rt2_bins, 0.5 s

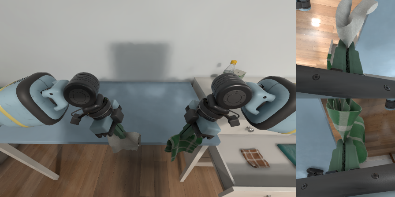R 415 -128 981, 0 34 -94, -100 -5 -2, 2. L 418 93 978, -2 -33 -94, 100 -7 0, 3. Base. Head 0 40. Camera 191 -1 1339, 77 0 -64, 0 -100 0

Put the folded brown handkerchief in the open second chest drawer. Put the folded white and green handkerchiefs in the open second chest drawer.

0 128 128 128 128 128 128 255 128 128 128 128 128 128 255 111 75 128 128 128
